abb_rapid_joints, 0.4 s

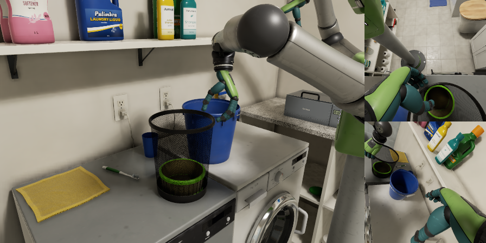R joints 119 57 -57 109 107 -105 35, 379 -230 538, 0 0 -100, 89 45 0, 96, tips 15 -12 123, 21 106 124, 4 106 125, -13 107 122, -28 104 102. L joints 128 44 -118 108 116 -98 -104, 454 270 299, 43 38 -82, 84 15 52, 42, tips 15 -18 125, 21 -75 125, 4 -75 125, -12 -76 122, -28 -78 109. Camera 102 969 544, 52 -78 -33, -83 -56 0
T_ROB_R: MoveAbsJ [118.9,57.3,-57.0,109.2,107.2,-105.1,34.5], vmax, fine, tool0;
T_ROB_R: g_MoveTo 96.0;
T_ROB_R: Set_thumb [14.9,-12.0,123.1];
T_ROB_R: Set_index [21.1,105.6,124.2];
T_ROB_R: Set_middle [3.9,106.3,125.3];
T_ROB_R: Set_ring [-12.5,106.7,121.6];
T_ROB_R: Set_little [-28.2,104.4,102.2];
T_ROB_L: MoveAbsJ [127.9,44.4,-118.1,108.2,115.7,-98.3,-104.5], vmax, fine, tool0;
T_ROB_L: g_MoveTo 42.2;
T_ROB_L: Set_thumb [15.4,-18.1,124.6];
T_ROB_L: Set_index [21.0,-75.2,125.2];
T_ROB_L: Set_middle [4.0,-75.4,125.0];
T_ROB_L: Set_ring [-12.4,-75.8,121.7];
T_ROB_L: Set_little [-27.7,-77.6,109.1];

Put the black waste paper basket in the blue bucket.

T_ROB_L: MoveAbsJ [123.9,44.2,-120.2,110.1,112.0,-93.4,-102.9], vmax, fine, tool0;
T_ROB_L: g_MoveTo 19.9;
T_ROB_L: Set_thumb [16.4,-38.3,121.1];
T_ROB_L: Set_index [21.0,-63.5,124.1];
T_ROB_L: Set_middle [4.1,-67.7,124.0];
T_ROB_L: Set_ring [-12.4,-70.8,121.7];
T_ROB_L: Set_little [-27.7,-72.7,109.1];
